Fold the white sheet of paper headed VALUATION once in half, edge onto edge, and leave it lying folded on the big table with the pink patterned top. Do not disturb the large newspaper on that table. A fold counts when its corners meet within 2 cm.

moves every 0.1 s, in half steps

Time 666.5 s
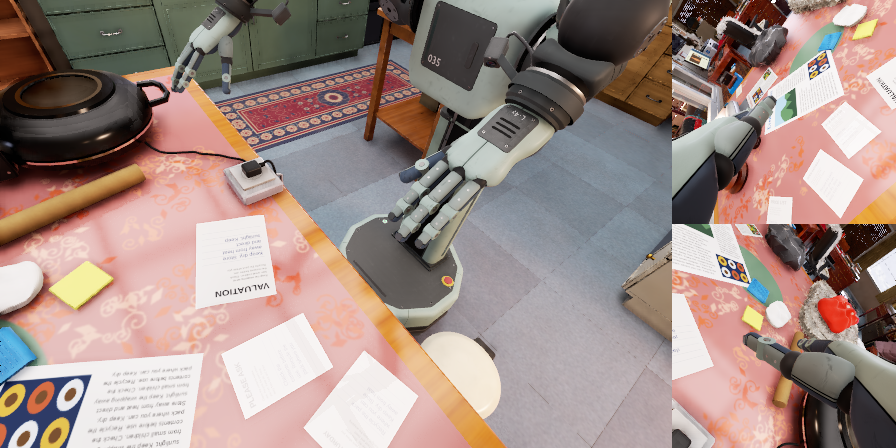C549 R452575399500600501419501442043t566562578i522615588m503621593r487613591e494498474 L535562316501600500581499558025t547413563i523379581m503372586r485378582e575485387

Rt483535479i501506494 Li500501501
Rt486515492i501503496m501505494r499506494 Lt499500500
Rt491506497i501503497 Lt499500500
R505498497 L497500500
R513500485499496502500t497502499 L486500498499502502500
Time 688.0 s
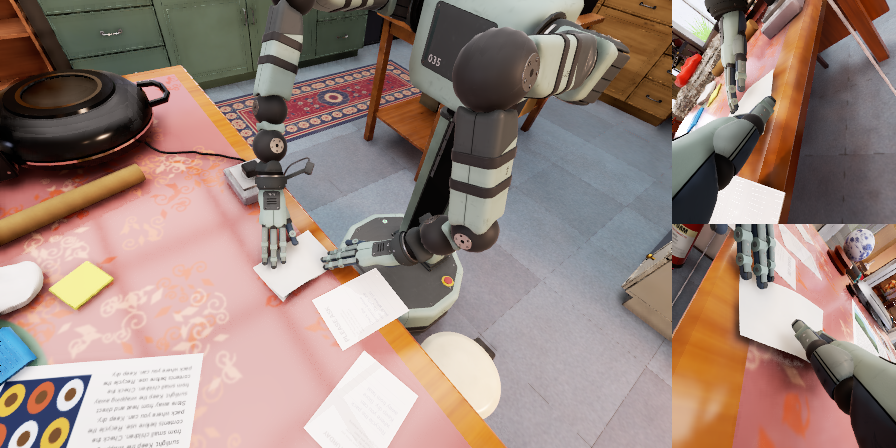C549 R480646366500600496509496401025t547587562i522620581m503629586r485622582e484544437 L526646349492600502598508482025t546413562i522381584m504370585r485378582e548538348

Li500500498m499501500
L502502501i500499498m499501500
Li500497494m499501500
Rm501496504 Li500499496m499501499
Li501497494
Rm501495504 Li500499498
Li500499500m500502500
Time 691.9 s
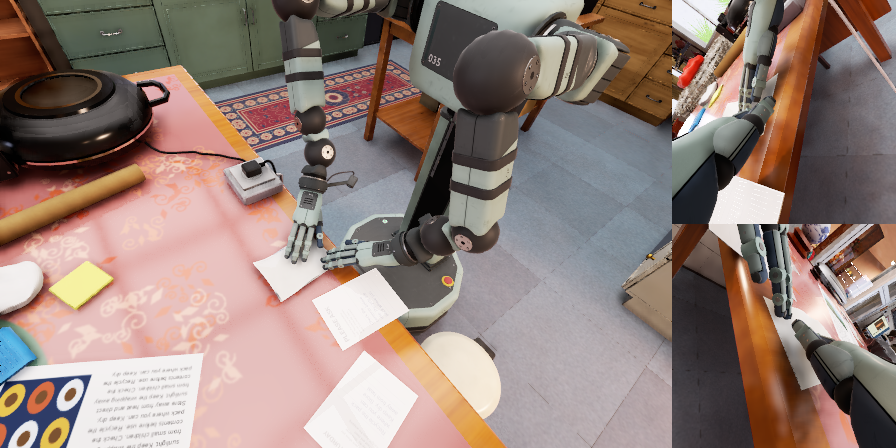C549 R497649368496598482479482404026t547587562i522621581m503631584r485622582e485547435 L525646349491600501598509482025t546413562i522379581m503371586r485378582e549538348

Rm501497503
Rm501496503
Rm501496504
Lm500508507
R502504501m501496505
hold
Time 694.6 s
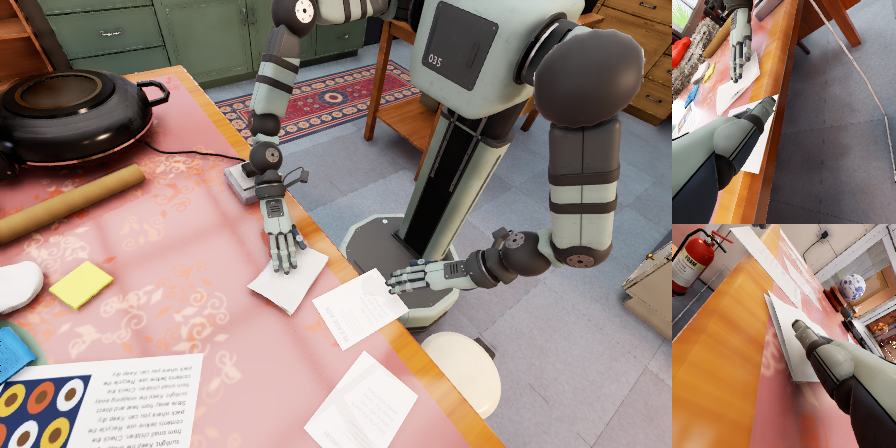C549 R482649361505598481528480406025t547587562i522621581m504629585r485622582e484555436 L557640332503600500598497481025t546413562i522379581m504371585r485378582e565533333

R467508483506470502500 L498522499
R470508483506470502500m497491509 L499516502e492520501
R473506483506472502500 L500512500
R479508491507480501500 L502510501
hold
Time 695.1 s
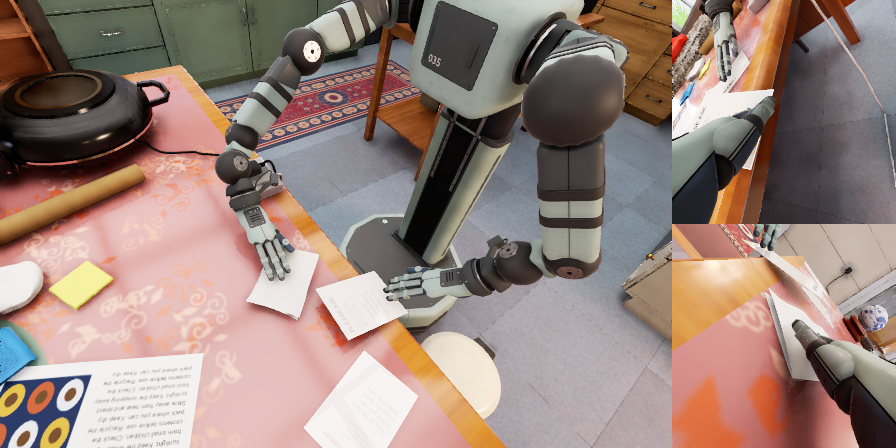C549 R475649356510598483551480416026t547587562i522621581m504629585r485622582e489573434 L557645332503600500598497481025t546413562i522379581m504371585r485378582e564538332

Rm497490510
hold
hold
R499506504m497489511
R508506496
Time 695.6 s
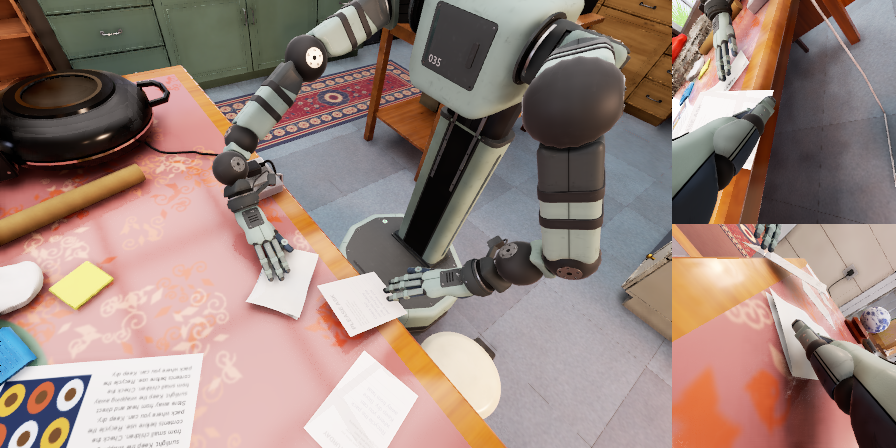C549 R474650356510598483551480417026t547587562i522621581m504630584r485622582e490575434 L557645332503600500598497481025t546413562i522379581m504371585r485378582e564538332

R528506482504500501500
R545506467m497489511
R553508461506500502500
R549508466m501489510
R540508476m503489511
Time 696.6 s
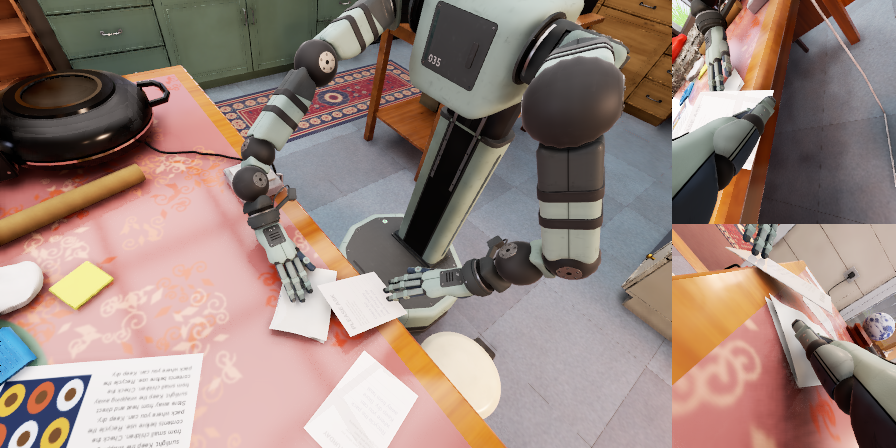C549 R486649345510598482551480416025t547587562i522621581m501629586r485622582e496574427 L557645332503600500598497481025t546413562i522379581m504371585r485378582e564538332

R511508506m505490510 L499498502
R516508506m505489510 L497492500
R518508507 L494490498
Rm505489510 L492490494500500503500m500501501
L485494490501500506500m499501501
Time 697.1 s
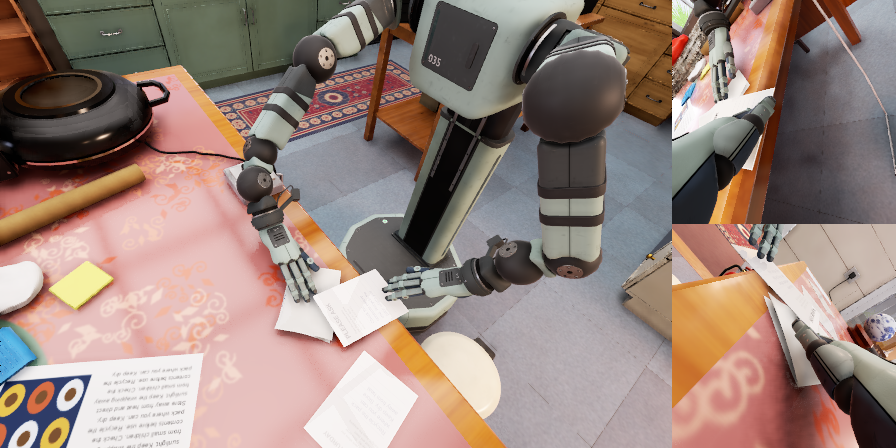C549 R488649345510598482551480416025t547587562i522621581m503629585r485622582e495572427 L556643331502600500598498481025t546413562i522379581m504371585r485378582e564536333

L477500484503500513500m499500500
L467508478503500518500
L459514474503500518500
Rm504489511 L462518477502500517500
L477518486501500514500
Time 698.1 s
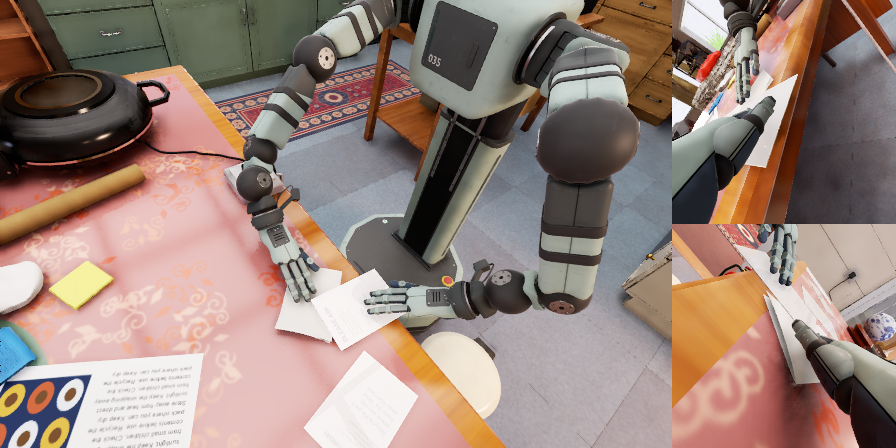C549 R488649345510598483551480416025t547587562i522621581m504629585r485622582e495572427 L545648325484599503597516481025t546413562i522379581m504370584r485378582e570546327

Rm503489511
L500502500
Lm500502503
L500502503m500502502
Rm503490509 L500502503m500503503
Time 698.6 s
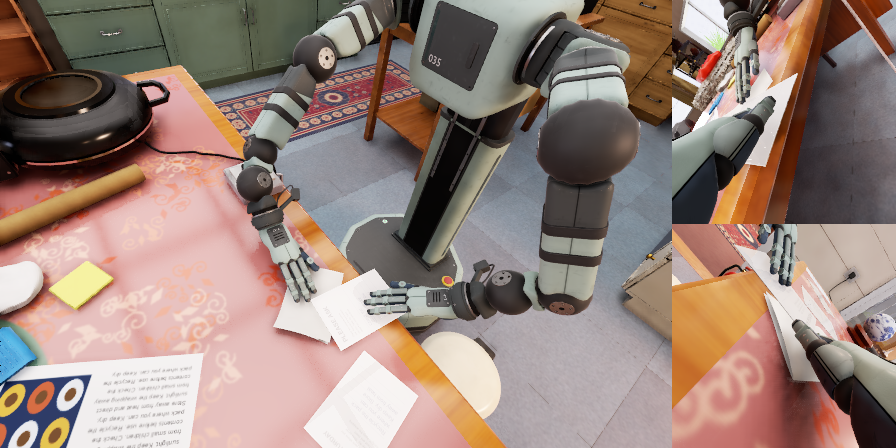C549 R488649345510598482551480416025t547587562i522621581m504629586r485622582e495572427 L545648325484599503597517481026t546413562i522379581m504370584r485378582e571546327

Lm500505505
Rm502489510 Lm500502502
R505508507 Lm500505505
Lm500501501
hold
L502504501501500496500m500501500
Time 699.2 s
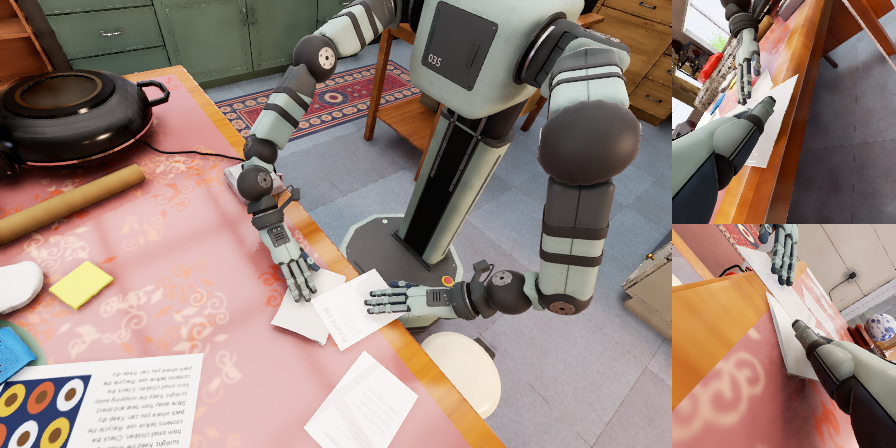C549 R488649345510598483551480416025t547587562i522621581m504629586r485622582e495571427 L545648325483598503597518481025t546413562i522379581m504372586r485378582e571546327

R505494507 Lm500501500
R505474507507500504500 Lm500501500
R501452511511502506500 Lm500501500
R497434519511506506500m501496504 Lm499505503
R499426536507514504500m499505496e479384513 Lm499502499
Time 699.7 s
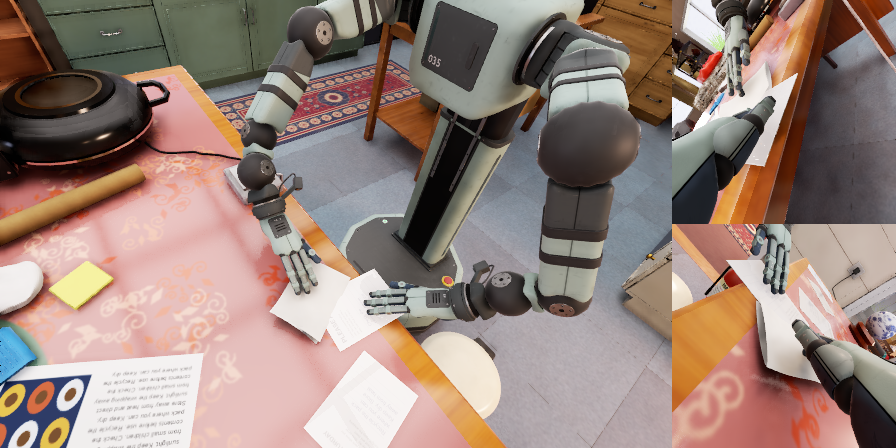C549 R488641347507599488550486414020t547587562i522621581m506619595r485622582e492556426 L545648325483599503597517481025t546413562i522379581m504370585r485378582e571546327

R502430551506520502500m498508493e479384529 Lm499502499
R504452542504514501500m498507493e488424524 Lm500501498
R503480521m499505494e497474510 Li500500499m500501501
Re501500498 Li501500500m500501502
R502500501500500500500
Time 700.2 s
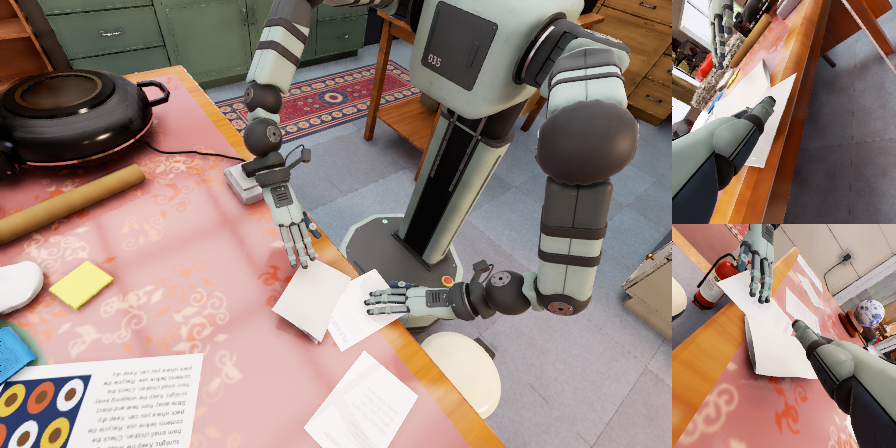C549 R488631355504599491542490410025t547587562i522621581m504628586r485622582e489538430 L545648325484599503597516481025t546413562i522379581m503371583r485378582e570546327

Li500500501m500502503
Lm500502503
Lm500502503
R503494513500504500500 Li500499499m500502504
R509480546500516500500 L497502500
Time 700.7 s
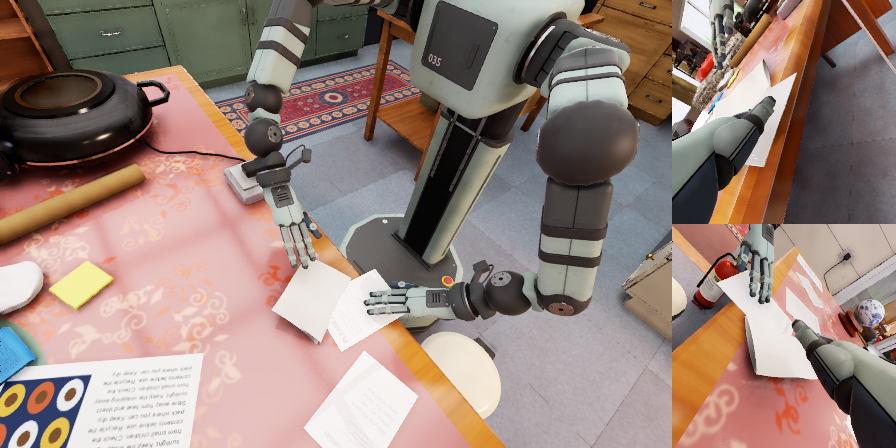C549 R489631355504599491541490409025t547587562i522621581m504628586r485622582e490537431 L545648325484599503597516481026t546413562i523379581m504370584r485378582e571546327

R514466577498528499500 L493504496498498499500
R518458591498534499500 L482502490498494499500
R515460588500532500500 L469502484500492497500
R512468580500530500500 L455502476500490497500m499504505
R508476572501528498500 L449502471500488497500m499505505
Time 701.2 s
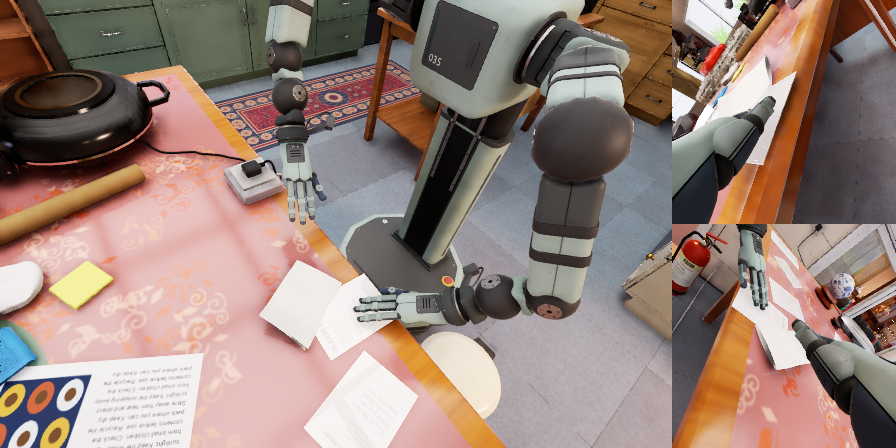C549 R492621376501599489514489402025t547587562i522621581m504628586r485622582e489517443 L539649321484599502598517486027t546413562i523378580m504369583r485378581e569546328

R506478568501528498500 L446502468500486497500m499505506
R506478565500528500500 L445500470500486497500
R506476565500528500500 L443500468500486497500m498505506
R506476565501528498500 L444500467498486499500m498506507
R506476562501528498500 L446502468498486499500
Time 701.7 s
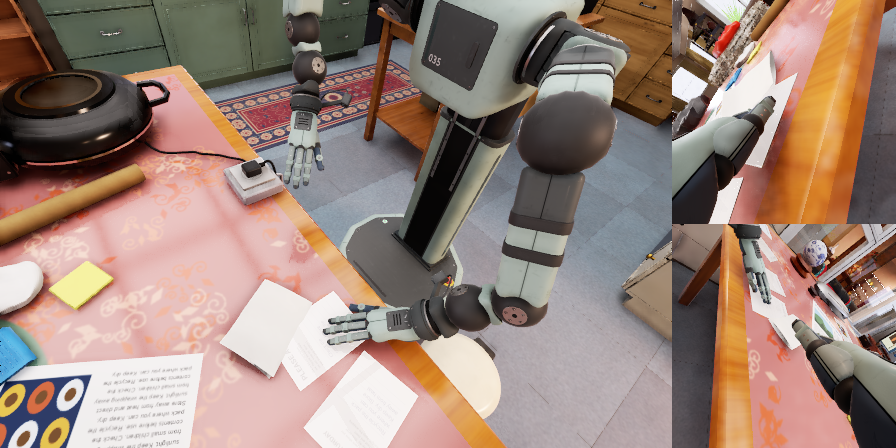C549 R493615393499599489488489401025t547587562i522621581m504628586r485622582e490507454 L525648313483599500599517497026t546413562i523378580m504370585r485378582e566546330

R506480555500524500500 L449502471500488497500m498506506
R504488532500514500500 L457502477500490497500m498505505
L470502483500492497500m498505505
L485504490m498505505
hold
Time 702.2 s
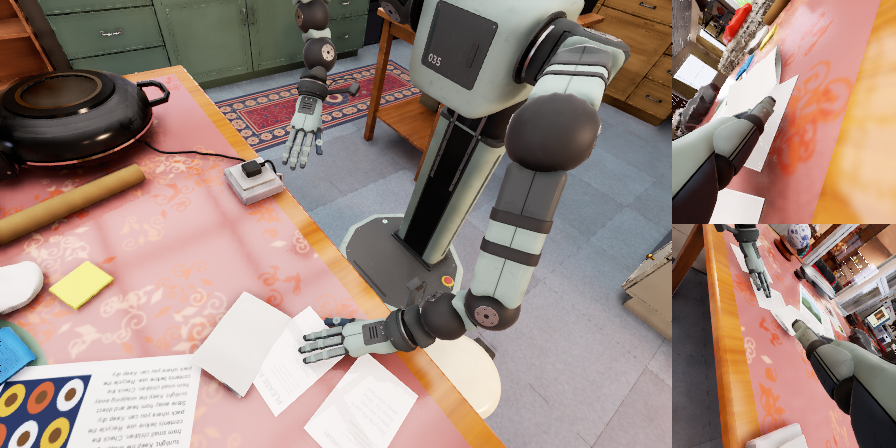C549 R494612401498599489477489403025t547587562i522621581m504628586r485622582e492503459 L515648307483598499598517505026t546413562i523378580m503371586r485378582e564547331

R502500501 Lm499505505
hold
hold
L500490503
L502474504m501505506
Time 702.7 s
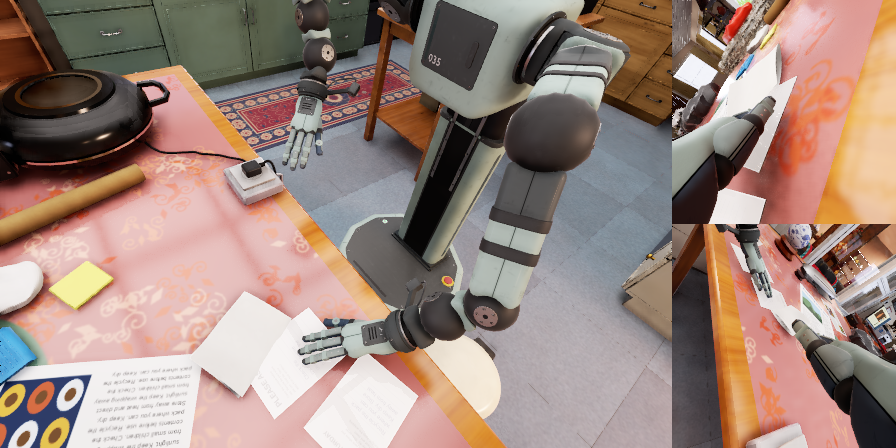C549 R494612401498599490477489403025t547587562i522621581m504628586r485622582e492503459 L515648307483599499598517505025t546413562i523378580m502372586r485378582e563546331

L505452507501500496500m501505505
L511432509501500496500m501498498
L525418520501500496500m501496496
L544416531501500496500m501495495
L562428535501500496500
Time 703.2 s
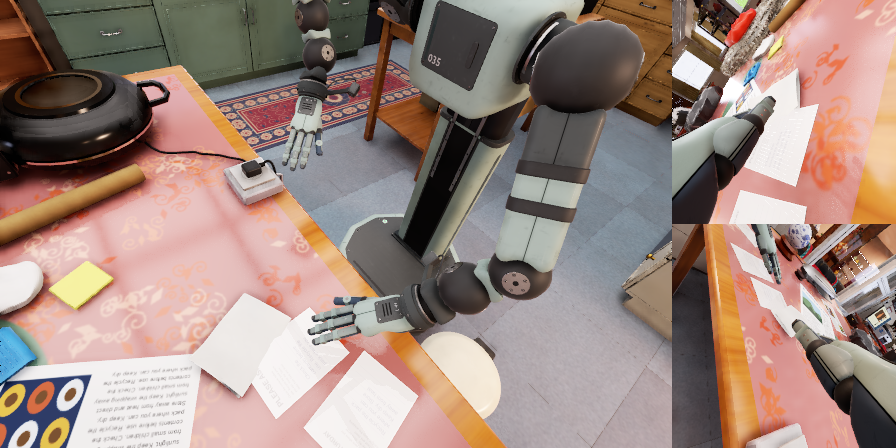C549 R494612401498599490477489403025t547587562i522621581m504628586r485622582e492503459 L520631310487599499599513505025t546413562i523378580m504372587r485378582e564528335

L575442531501500496500
L581450528
L576456527501500498500
L549472520
L519488508
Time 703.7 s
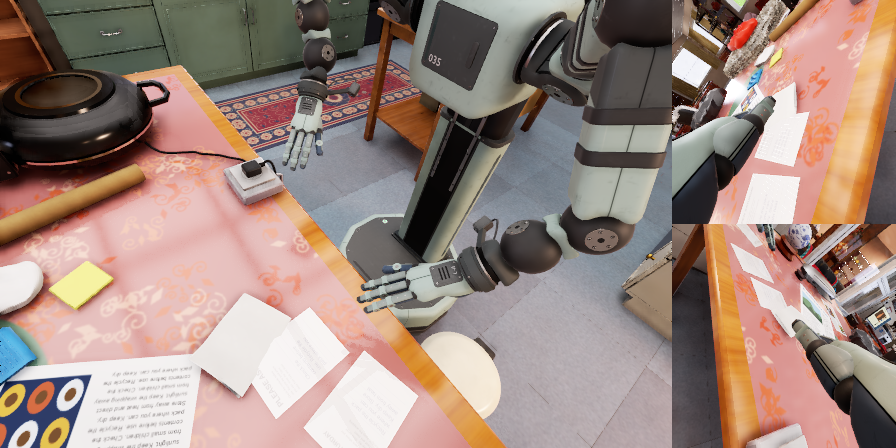C549 R494612401498599490477489403025t547587562i522621581m504628586r485622582e492503459 L539618317489599499599511506026t546413562i523378580m504371586r485378582e572514337

L502498501
hold
hold
hold
hold
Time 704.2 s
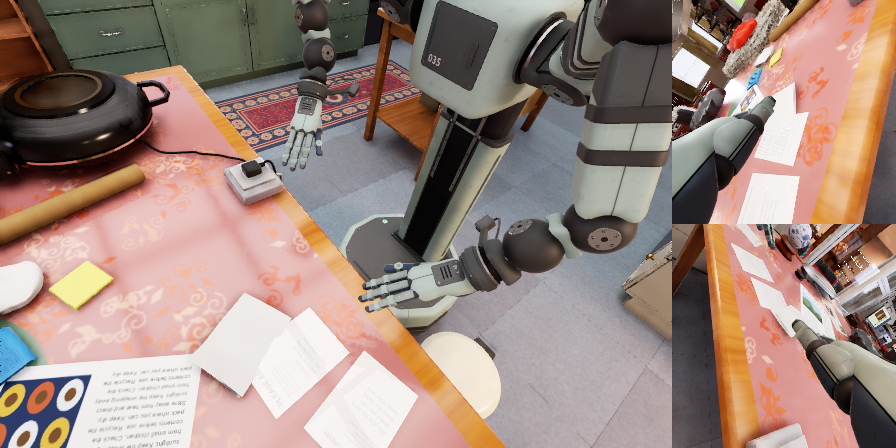C549 R494612400498599490477489403025t547587562i522621581m504628586r485622582e492503459 L539618317489599499599511506026t546413562i523378580m504371586r485378582e572514337

L503500503
hold
hold
hold
hold
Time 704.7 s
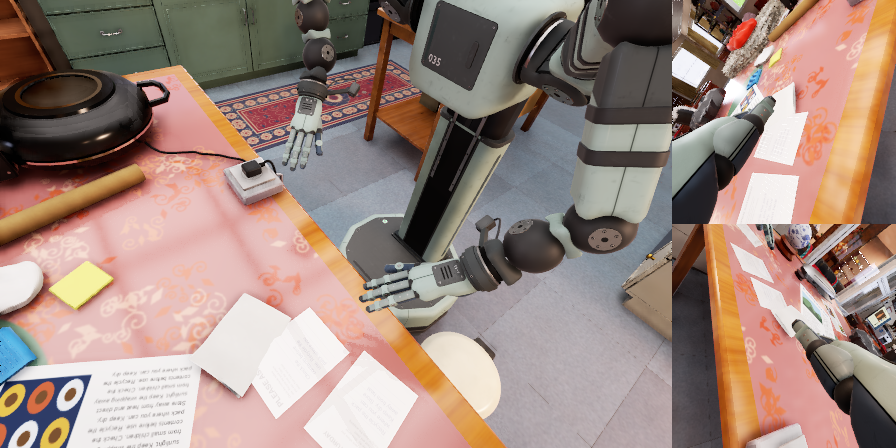C549 R494612400498599490477489403025t547587562i522621581m504628586r485622582e492503459 L539619317489599499599511506026t546413562i523378580m504371586r485378582e572514337

hold
hold
hold
hold
hold
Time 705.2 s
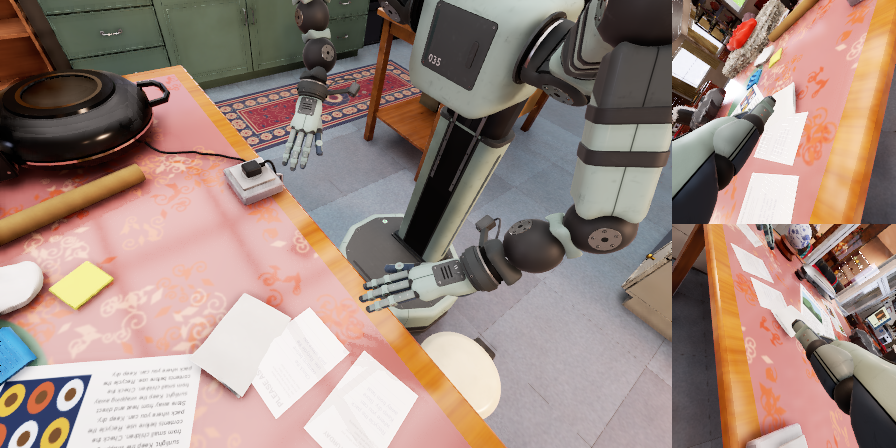C549 R494612400498599490477489403025t547587562i522621581m504628586r485622582e492503459 L539619317489599499599511506026t546413562i523378580m504371586r485378582e572514337

done
